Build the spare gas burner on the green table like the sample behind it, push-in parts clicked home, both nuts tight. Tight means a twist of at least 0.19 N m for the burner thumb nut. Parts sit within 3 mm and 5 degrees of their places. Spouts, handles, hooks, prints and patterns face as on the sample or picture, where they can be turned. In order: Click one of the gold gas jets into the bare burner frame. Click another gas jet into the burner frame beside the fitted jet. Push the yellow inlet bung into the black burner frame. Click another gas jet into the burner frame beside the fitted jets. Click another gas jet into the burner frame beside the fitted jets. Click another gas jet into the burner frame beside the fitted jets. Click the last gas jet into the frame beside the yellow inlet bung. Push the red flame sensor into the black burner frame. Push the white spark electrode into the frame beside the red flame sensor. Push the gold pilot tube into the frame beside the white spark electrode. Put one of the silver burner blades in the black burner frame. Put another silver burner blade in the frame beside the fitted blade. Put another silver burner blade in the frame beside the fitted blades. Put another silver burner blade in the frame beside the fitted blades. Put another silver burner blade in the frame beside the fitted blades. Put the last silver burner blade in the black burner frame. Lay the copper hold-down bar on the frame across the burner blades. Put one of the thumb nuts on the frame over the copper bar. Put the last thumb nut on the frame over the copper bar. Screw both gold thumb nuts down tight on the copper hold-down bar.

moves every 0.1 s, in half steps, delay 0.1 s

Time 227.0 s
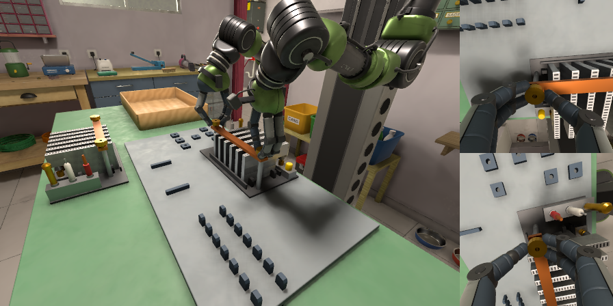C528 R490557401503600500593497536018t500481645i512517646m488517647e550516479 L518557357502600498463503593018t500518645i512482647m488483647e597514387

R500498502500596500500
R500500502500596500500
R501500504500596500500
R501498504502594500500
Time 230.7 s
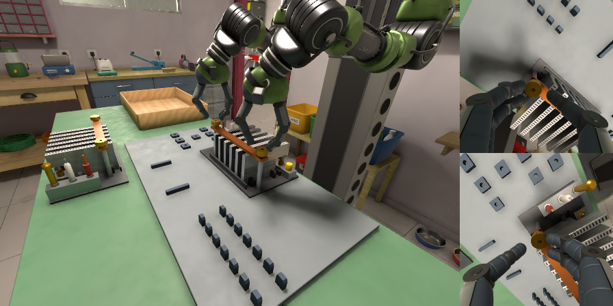C528 R488552401501600500598499518028t500477645i512522647m488522647e550503478 L517552356501600500404501530029t500523646i512477647m488477647e607504394

R492510484499414502500 L485508489500418502500
R499516494499460502500 L493514498499464502500
R498516507498530500500 L500516508498530500500
R496512517500586500500 L503512520500584500500
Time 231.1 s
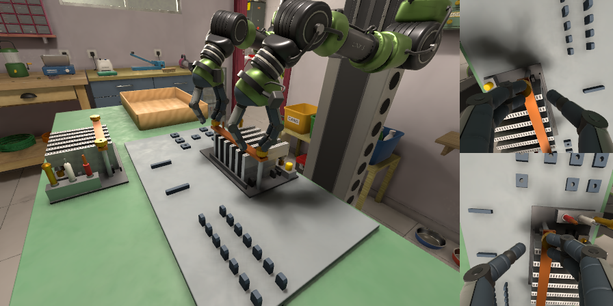C528 R486553398500600500575500567029t500476646i512523647m488522647e549503480 L513553355500600500402501478029t500523646i512477647m488477647e608504396

R493510522500624500500 L504512524502622500500
R494510526500642500500m500502501 L507510527502638500500i500498500
R497508528500648502500i500505502 L511510526502644501500m500497501
R503508528502650501500i500506502m500504502 L515508525502648501500i500497501
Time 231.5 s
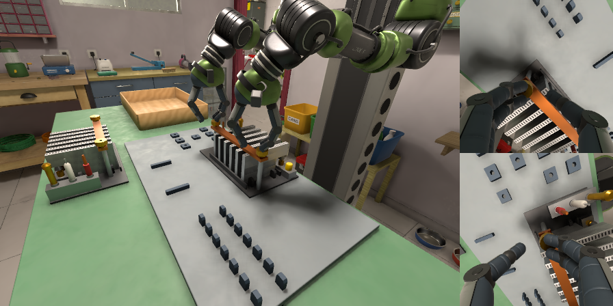C528 R485553401502600499600499506026t500476646i512519645m488520645e548502475 L514553358502600499410502543027t500523646i512479646m488480646e604504392

R509508527502652501500i500507502 L520508522504648501500m500496501
R513506526503646503500m500504502 L523506517504642501500m500495502
R511498520505608503500i500508503m500505502 L519500512504606501500i500497502m500495502
R507490511505556503500 L512490507504556501500m500494502
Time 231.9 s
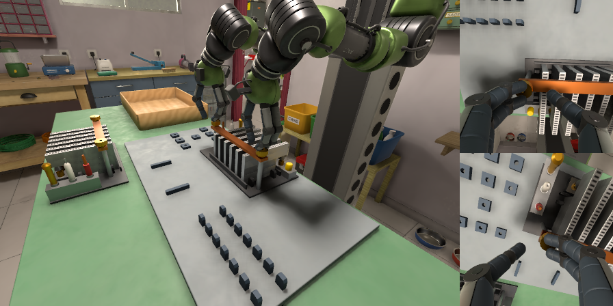C528 R486553405501600498577498436027t500476646i512519645m488521646e544500468 L517553361501600497461503592027t500523646i512478645m488480645e598502389

R500490500502482501500i500508503 L500490502504482501500m500494502
R493492489502418501500 L489492497504420501500
R492494485500376502500i500501500m500499500 L483494492502378501500i500501500m500501500
R493496481500360502500i500497499 L485494489500362502500m500503499
